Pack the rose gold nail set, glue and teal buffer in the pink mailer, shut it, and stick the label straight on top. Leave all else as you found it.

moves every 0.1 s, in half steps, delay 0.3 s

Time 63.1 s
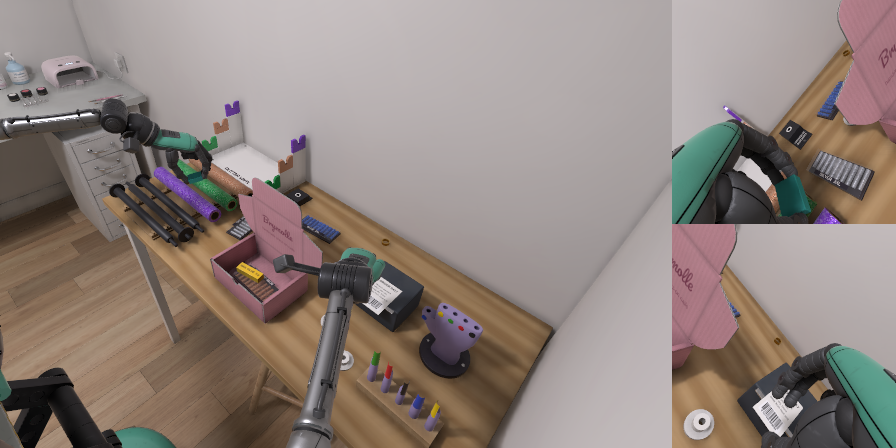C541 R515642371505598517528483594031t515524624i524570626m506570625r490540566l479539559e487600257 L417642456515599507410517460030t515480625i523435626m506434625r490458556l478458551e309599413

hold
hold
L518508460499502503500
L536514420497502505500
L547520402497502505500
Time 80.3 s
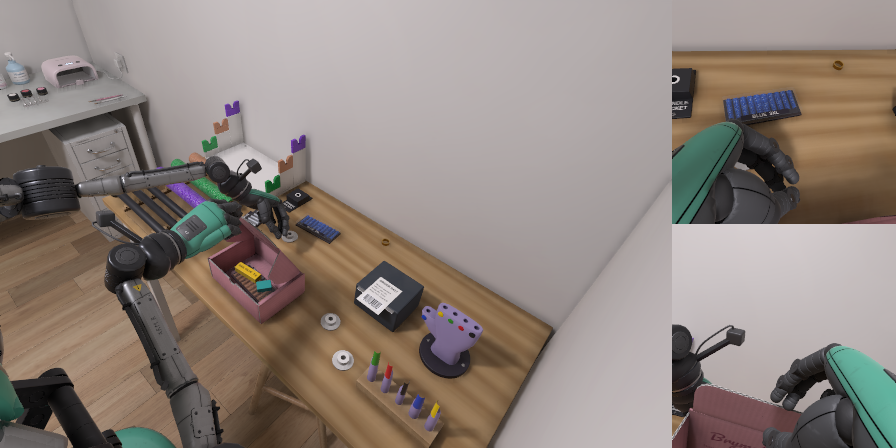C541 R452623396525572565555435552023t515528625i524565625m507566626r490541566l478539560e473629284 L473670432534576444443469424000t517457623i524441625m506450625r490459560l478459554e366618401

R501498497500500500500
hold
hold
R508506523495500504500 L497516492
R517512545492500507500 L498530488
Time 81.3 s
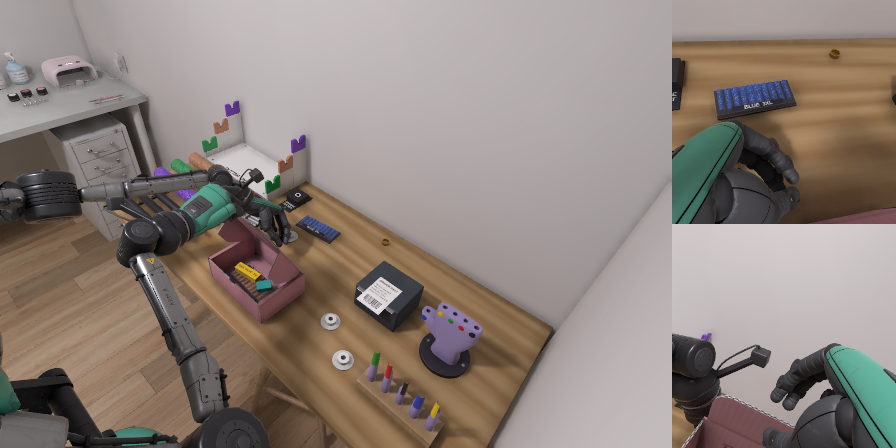C541 R454627406523576561555438557023t515528625i524565625m507566626r490541566l478539560e472629291 L472675430534576444443469424000t517457623i524441625m506450625r490459561l478459555e365621400

R501506504
hold
Rt500505500i500497500m499496500
Rt500507500i500495500m499494500
Ri500495500m500494500
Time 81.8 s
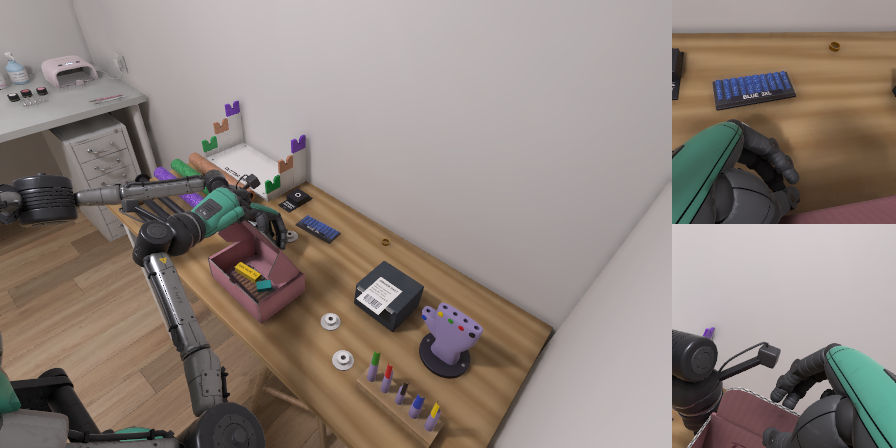C541 R455631409523576561555438557023t515528625i524565625m507566626r490541566l478539560e471630292 L471676428534576444443469424000t517457623i524441625m506450625r490459561l478459555e363623400

Rt500506500i500494500m500494500
Rt500506500i500494500m500494500
Rt500506500i500494500m500494500
Rt500506500i500494500m500494500
Rt500503499i500497499m500499499
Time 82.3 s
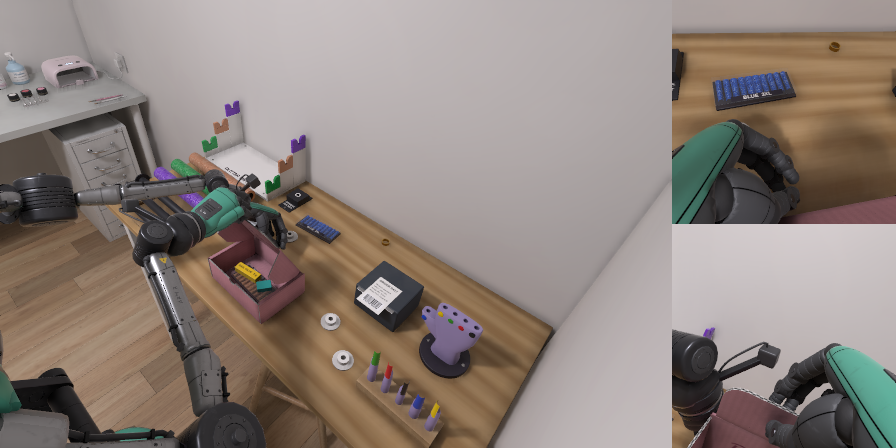C541 R455630409523576561555438557006t515537625i524558626m506557626r490541566l478539560e471630292 L471676428534576444443469424000t517457623i524441625m506450625r490459561l478459555e363622400

Rt501509497i499496498m500497498r500500499l501500499
Rt501515494i498494497m499494496r500500497l501500497
Rt502519493i498492497m499492496
Rt502517493r500500497l501500497
Rt502517493i498491496m500491495r500500497l501500498
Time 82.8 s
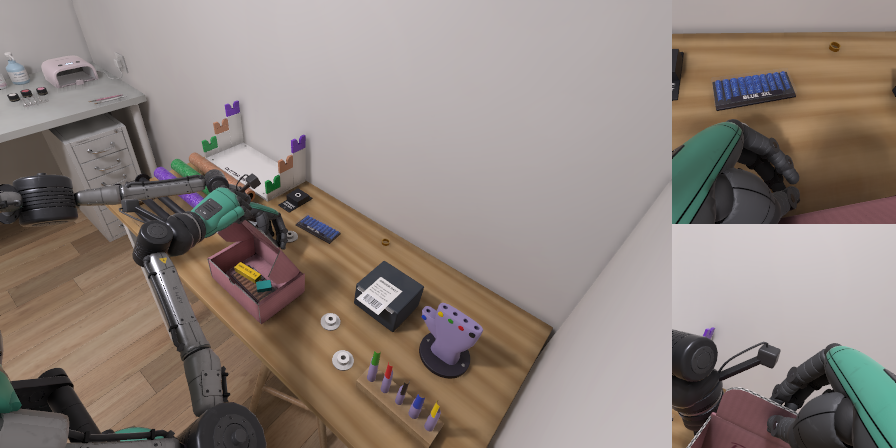C541 R455631409523576561555438557000t515541625i524555626m506554625r490541565l479539558e471630292 L471676428534576444443469424000t517457623i524441625m506450625r490459561l478459555e363622400

Rl500500498
Rr500500497l500500498
R499500498502500499500
R494506494509500490500i498491497m499492496r500501497l500501498e500502487
R487514487519500481500e496512476
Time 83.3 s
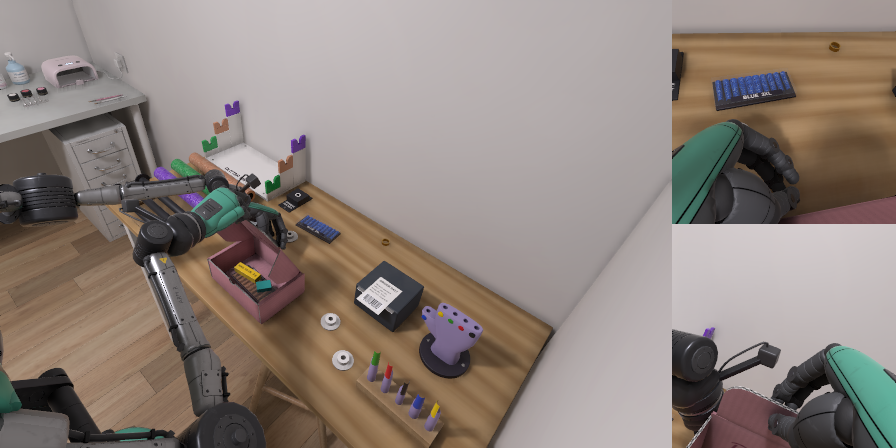C541 R455631409523576561555438557000t515541624i524554625m507554625r490540561l479540555e471630292 L471676428534576444443469424000t517457623i524441625m506450625r490459561l478459555e363622400

R484518484526500477500
R484522482526500477500m499491496r500501498l500501498 L499500498
R484524482526500477500
R484528482525500475500
R482530483525500475500t501515494r500501499
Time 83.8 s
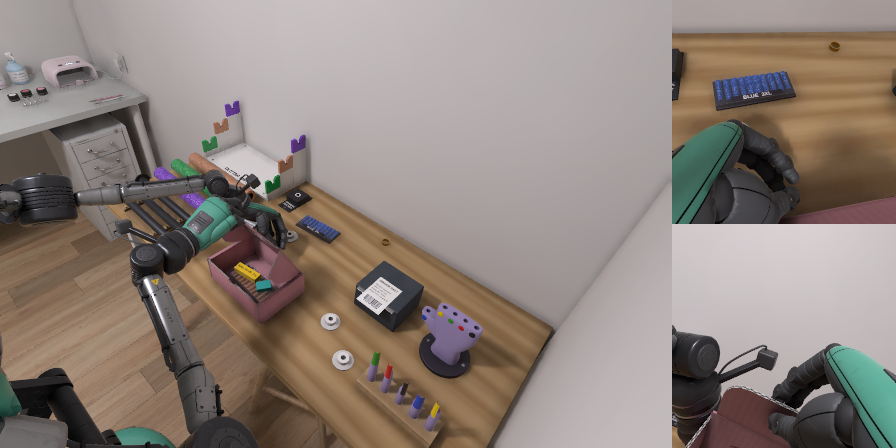C541 R452633406535558574542420543000t515542624i524555626m507555625r490542557l478541552e469633287 L471676428534576444443469424000t517457623i524441625m506450625r490459561l478459555e363622400

R482534483523500475500e488514489
R484530484526498477500
R487528487526500477500
R491528492525500475500
R494524496525500475500
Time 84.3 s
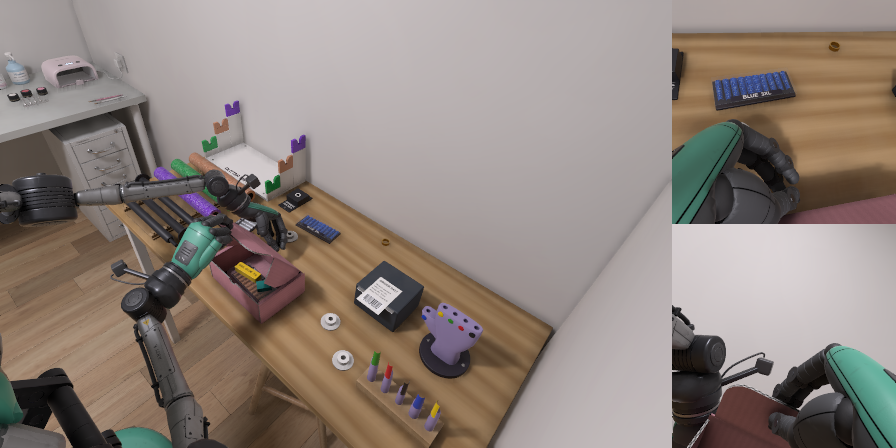C541 R449638402544534583524406525000t516542624i524556626m507554626r490543556l478541551e465637283 L470676428534576444443469424000t517457623i524441625m506450625r490459561l478459555e363622400

R497524497526500477500
R500526500526500477500
R501530502525500475500i498488495m498490495
R503534503523500475500
R509540508517500482500
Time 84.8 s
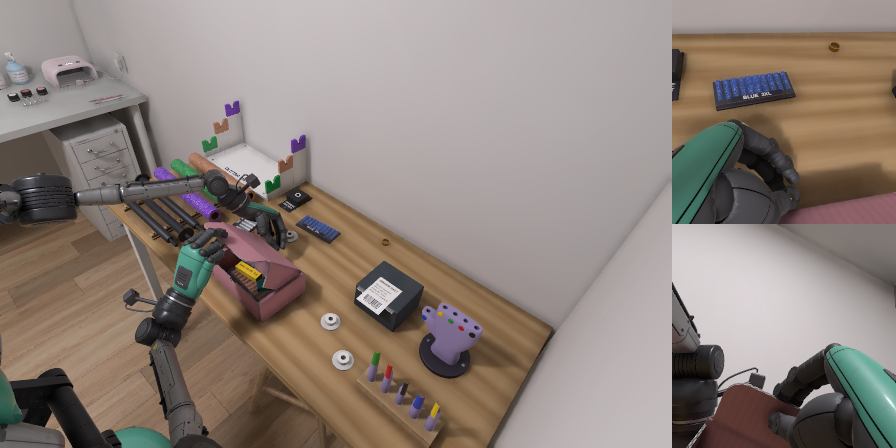C541 R447642400548503588503400502000t516543624i524557626m507555626r490543556l478541551e461640287 L470676428534576444443469424000t517455623i524441625m506450625r490459561l478459555e363622400

R513542513511500488500t501513495
R513530513
hold
hold
hold
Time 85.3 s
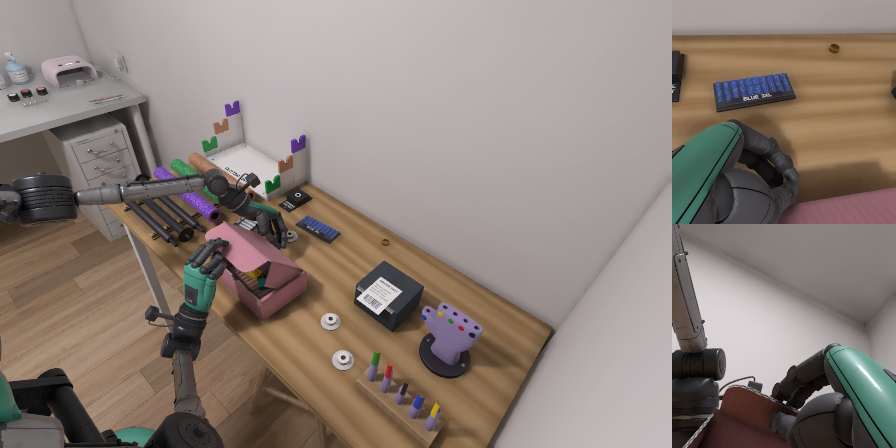C541 R447649401546483587488402487000t516542624i525555625m505555626r490543556l478541551e456642294 L471675428534576444443469424000t518452622i524440625m506450625r490459561l478459555e364622400

R504508505t501512496i498493498m500492497
R504514505t500504499i499498499m500497499
R504518507t500499500i500501500m500501500
R507520508i500502500m500501500
R507520508497500503500t500499500i500502500m500501500
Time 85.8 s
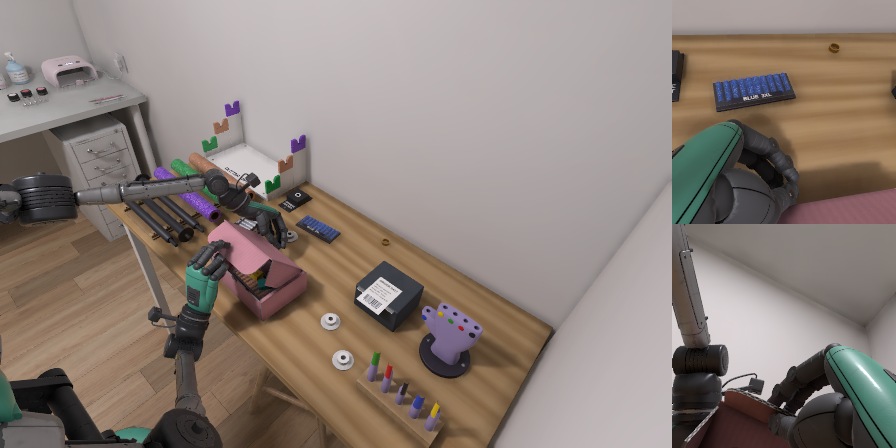C541 R447651402547483587488402487000t515541624i524554625m506555626r490543556l478541551e455642295 L471675428534576444443469424000t518453622i524440625m506450625r490459561l478459555e364622400

R507518508496500506500t500498500i500502500m500501500
R507516508489500510500t500493500i500505500m500504499r500499501l500499501
R507514508484500514500t501486499i500512499m500509498r500497503l501498503
R507512508479502520500t500482499i499515499m500514497r500498506l501498505
R506510506476502523500t500486500i499513500m500513498
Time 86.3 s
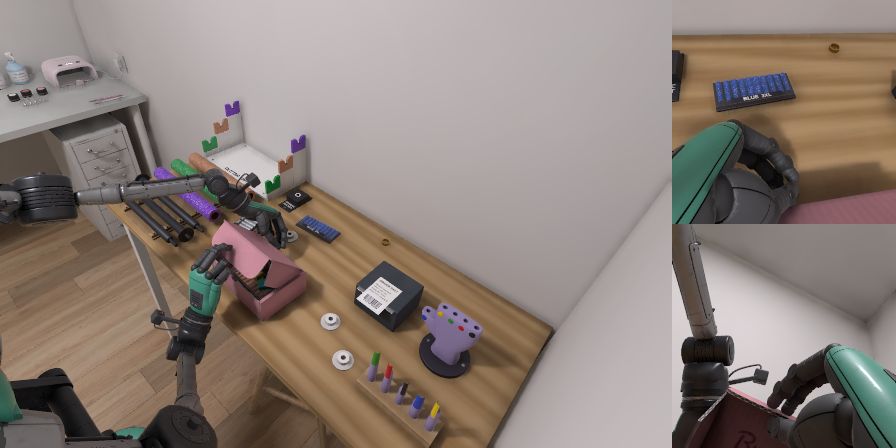C541 R448655403547489588492401492012t515535625i524560625m506564626r490542556l478541551e453643295 L471675428534576444443469424000t518453622i524440625m506450625r490459561l478459555e364622400

R506508504474500523500i500506500m500508498r500500503
R505508503474500523500i500501501r500500502l500501503e521494474
R505506503475500525500m500498500r500500502
R503504503474500523500m500496501r500500502l500500503
R503500501477500520500m500494502r500500502
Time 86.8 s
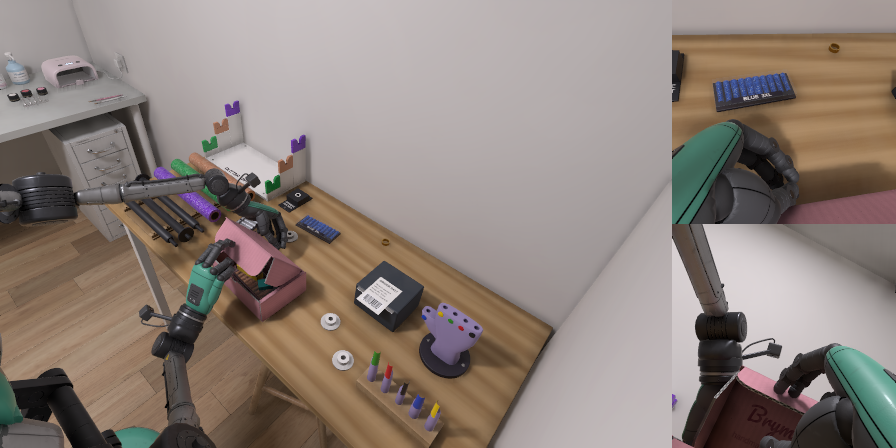C541 R449658404547514587510401510045t515519624i524575625m506582623r490540562l479539556e457643289 L471675428534576444443469424000t518453622i524440625m506450625r490459561l478459555e364622400

R503498501482500516500m500491501r500500502
R503502501489500512500m500490501
R503504503m500491500
Rm500492500
hold
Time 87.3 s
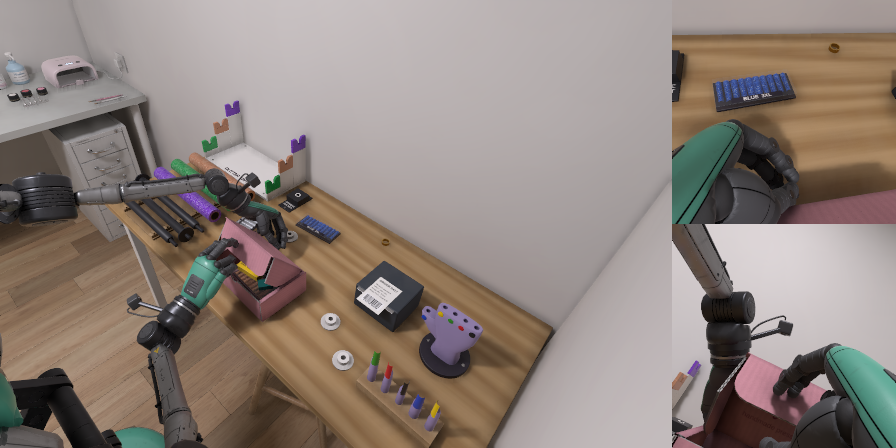C541 R449659403543535583525407526042t515519624i524574626m507578625r490540565l478539559e459642284 L471675428534576444443469424000t518453622i524440625m506450625r490459561l478459555e364622400

Rm499496500
R503502501498500501500m499498500
Rm499499500
hold
Rm500500501
Rm500501501
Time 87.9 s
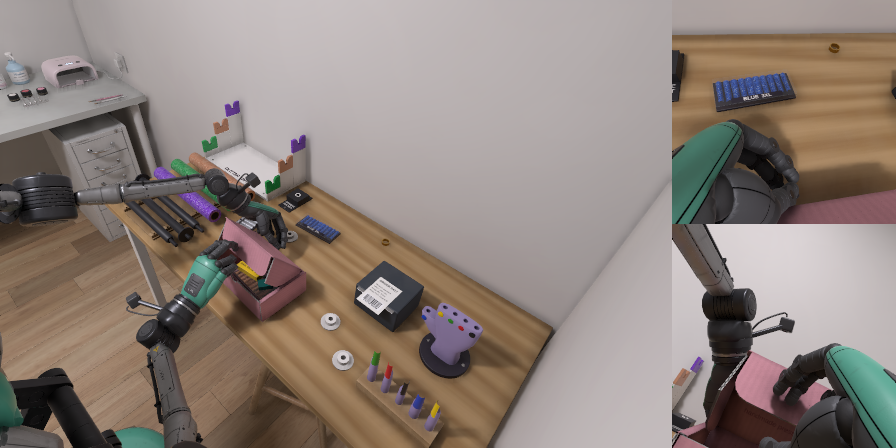C541 R449659404543536583525407527039t515519624i524574626m506572625r490540566l478539559e459642284 L471675428534576444443469424000t518453622i524440625m506450625r490459561l478459555e364622400

R502500499499500503500t500498500i500502500m500504501
R497488491491502510500m500505500
R491474480481502519500
R487466473476502523500m499503500
R487464473476500523500
R496462480476500523500
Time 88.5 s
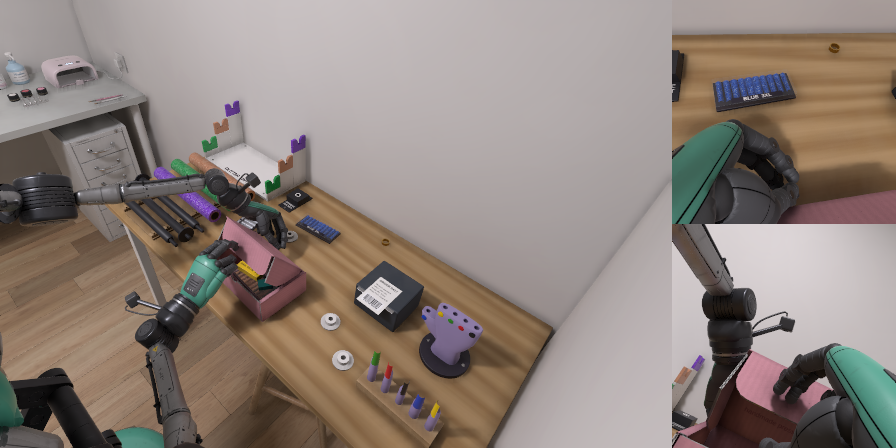C541 R448658402542541581530410531043t515518624i524576626m506576625r490540566l478539559e460642281 L471676428534576444443469424000t518454622i524440625m506451625r490459561l478459555e364622400

R506458487476500523500e522482497
R513454496478500522500e525478506
R518454498478500522500m501498500e525476511
R521452499476500523500
R520456497478500522500
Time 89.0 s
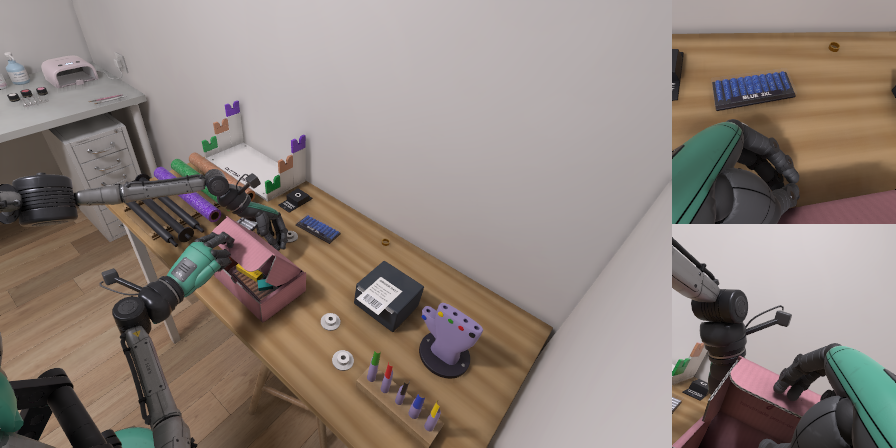C541 R446649396530566569547427549045t515517624i524576626m505578626r490540566l478539559e465638278 L470676428533576444443469424000t518454622i524440625m506451625r490459561l478459555e363622400

R510472499485500513500
hold
R500498500
hold
R503498503
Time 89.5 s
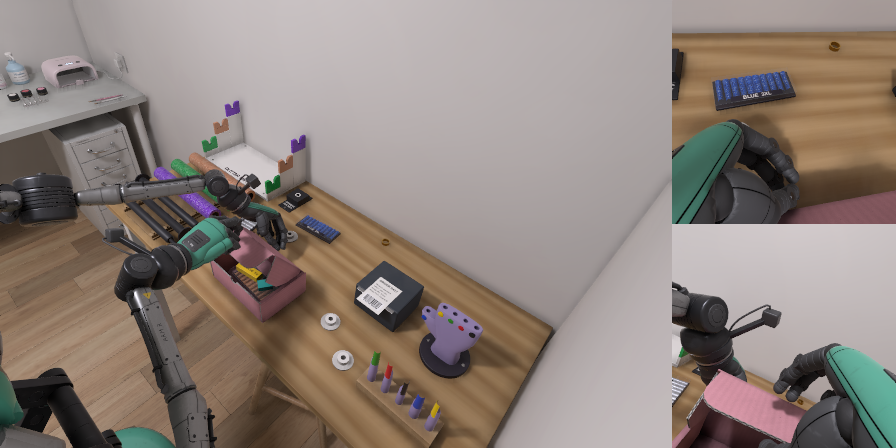C541 R450640395518580557558444560044t515517624i524576626m506576625r490540566l478539559e469634281 L471676428533576444443469424000t518455623i524440625m506451625r490459561l478459555e363622400

R518494517499500503500
R536490532496498506500t500503500i500497500m500497500
R539500535492498507500t500505499i500497499m500497499
R532516533492498507500t500502500i500498500m500498500
R525530525491500510500t500505499i500497499m500498499e503492516
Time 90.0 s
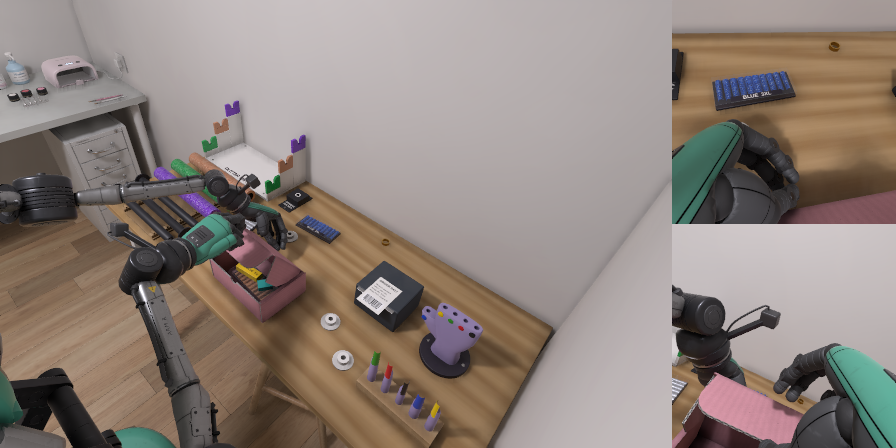C541 R454639399517581555558446561043t515518624i524575626m506576625r490540566l478539559e470633283 L470676428534576444443469424000t518455623i524440625m506451625r490459561l478459555e363622400

R519536519491500510500t500500501i500501500m500500501e502494512
R512544511i500501500m500500501e497502505
R506558504t500501500i500500501
R501562497499502498500t500504499i500498500
R498570494501502496500t501510498i499495500m499500502r500501498l500500498
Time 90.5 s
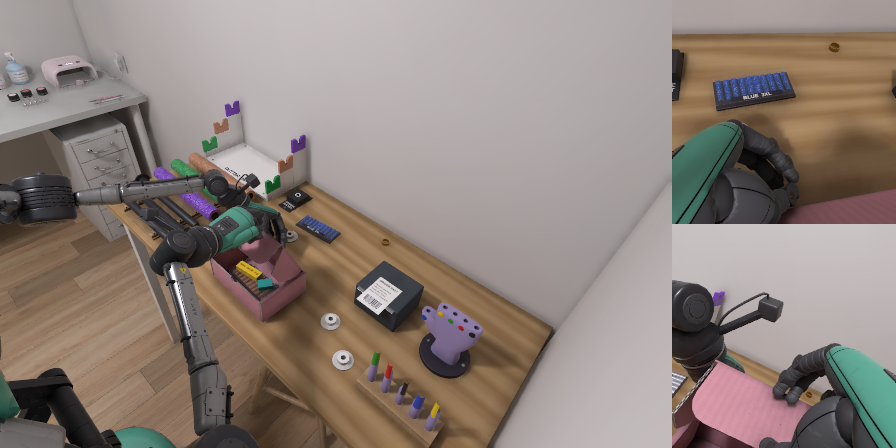C541 R459642404512585552560452564036t515520625i524573625m507570622r490540566l478539559e471631286 L470675428534576444443470424000t518453622i524440625m506451625r490459561l478459555e364622400

R508498512495500504500t500508499r500500498 L504508507
Rt500502500i500499500m499502502r500500499l501500499
R503468508t499494501i500504500m500505502r500500502l501500501
Rt499492501l500500502
Ri500503500m501505501
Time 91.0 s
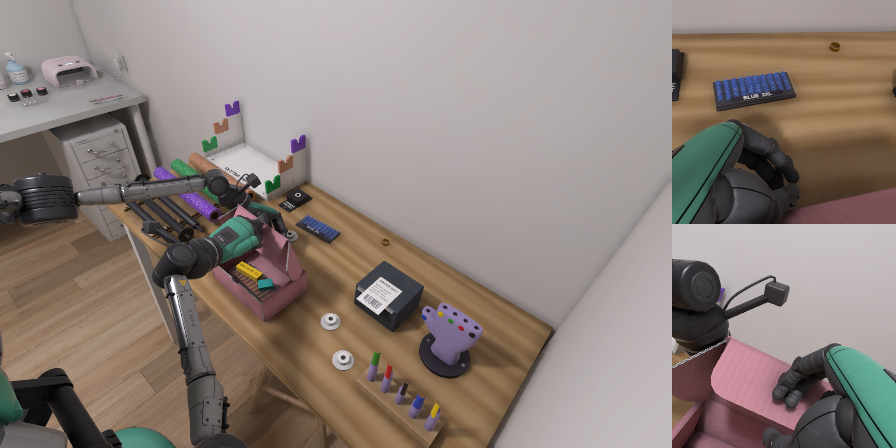C541 R460643406513584553560451563026t516528623i523569625m506569624r490540564l479539558e470632286 L471676429533576444443469424000t518454623i524440625m506451625r490459561l478459555e364622400

Rt500497500m501505501l500500501
hold
R500502500t501499500i500502500m500506502 L503500501
R491494486t500497500i500503500m500507502 L514490516
R480484471m500507501e508494485 L527478535
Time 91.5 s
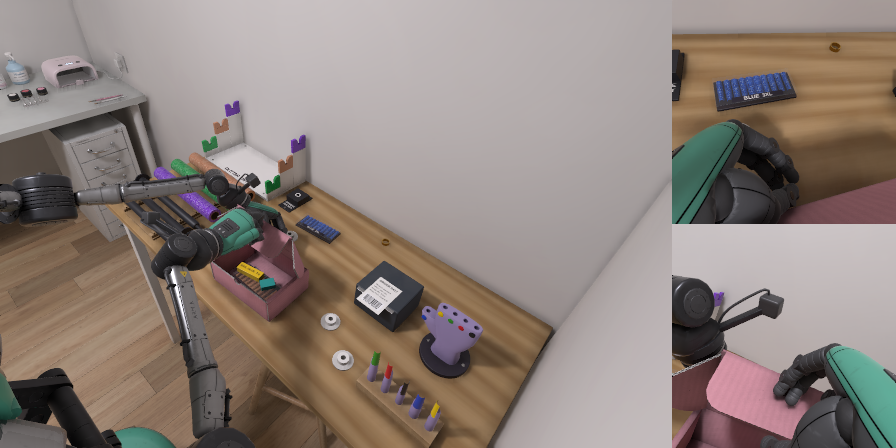C541 R459643405512584552560452564038t515520624i523573625m507573624r490541566l479539560e470632286 L470676428533576444443469424000t518454622i524440625m506451625r490459561l478459555e364622400

R471476453t500498500 L517460545504490494500t498504501i500499500m500498500r500500501l501501501
R471474438501500502500t500502500i500499500m499500500 L494446546507478489500t498510502i500496501m500490501r500500502l500500502
R484478434505506509500t500505500i500493500m500491500 L465438541509472484500t498516502i500494501m500485501r499499503l500500502
R504480435510512518500i500490500m500488500 L449430532509470482500t498514501m500486500r499499503l500500502
R528484444515518525500t500504500i500496500m500488499 L441430524509468482500r500500502l500500502
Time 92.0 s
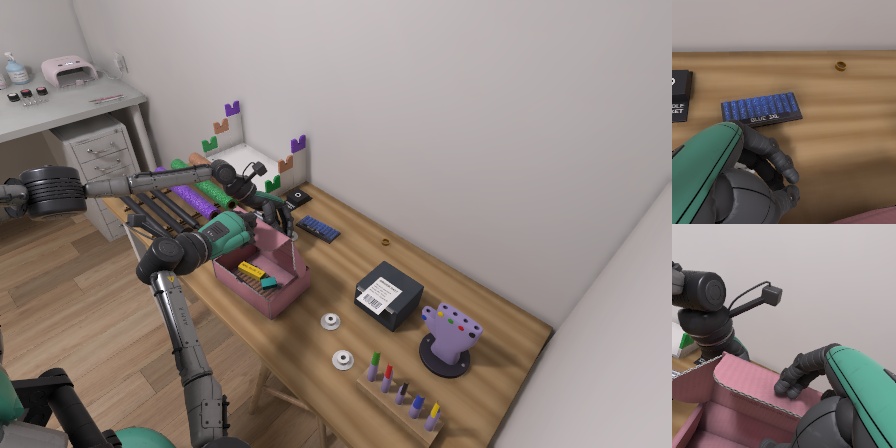C541 R454639394511584553561452563043t515519624i523575625m506579626r490541566l479539560e472632280 L473667438542576450449474418004t516461624i524438625m506445625r490459562l478460556e366618402

R546486455516520528500t500504500i500496500m500494499e509488440 L437430521509468482500
R555490463517522530500m500497500e509482444 L434430518509470482500r500501501l500500501
R556490466516520528500t500504500 L429432513509470482500r500501501
R557492470516520528500t500502500m500499500 L421434503509470482500
R557496475516522528500t501507499i500497500m500496499r500500498l500500499 L416440490508470485500r500500501l501501501
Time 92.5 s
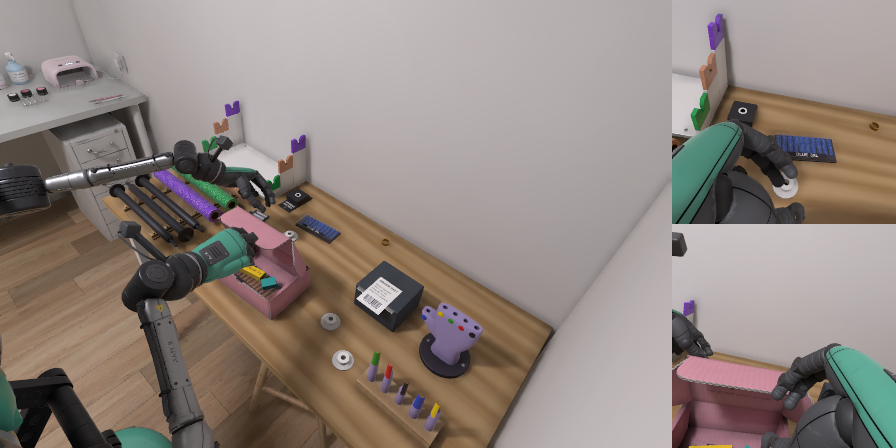C541 R461635382503578562579460547027t515525624i523567625m506566625r490541566l479539560e473630265 L459650445563571470469487406022t515472624i524434626m506434625r490459565l478460558e341623407

R556502485516522528500t500501500i500501500m500499500r499500500l500499500 L418456469508470485500r500500501e412508483
R556508498516522528500i500501500m500501500l501500500 L421476446509468484500e417514473
R558514508516522528500i500501500r500500501l500500501 L431502426509470484500
R558516516516520528500 L443518418508472485500
R560520520516520528500 L465520440505480490500
